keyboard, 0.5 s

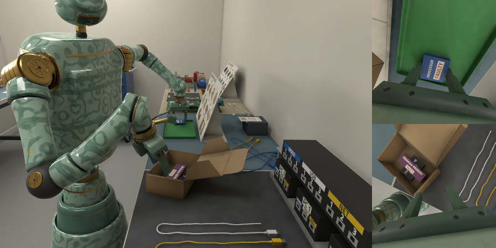R -73 391 723, 28 92 28, 60 6 -80, 60. L -31 520 1501, 1 100 -1, -99 0 -12, 57. Base. Camera 1340, 1 34 94, 100 -2 0

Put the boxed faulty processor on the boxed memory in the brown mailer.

L> d1 r60 s19 x6
